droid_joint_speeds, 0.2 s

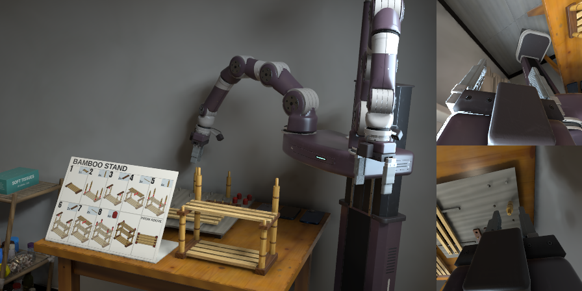R joints 71 54 17 72 13 26 -39, 248 -675 179, 15 -14 -98, -70 -72 -1, 40. L joints 51 3 9 146 0 22 -51, 193 352 333, 1 1 -100, 1 -100 -1, 94. Torso joints 842. Base. Camera 1201 1410 695, -44 -87 -19, -89 44 5

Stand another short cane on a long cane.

[-0.02, 0.08, -0.01, -0.05, -0.05, -0.02, 0.08, 0.58, 0.00, 0.00, 0.00, 0.00, 0.00, 0.00, 0.00, 0.00, 0.000, 0.000, 0.000, 0.00]
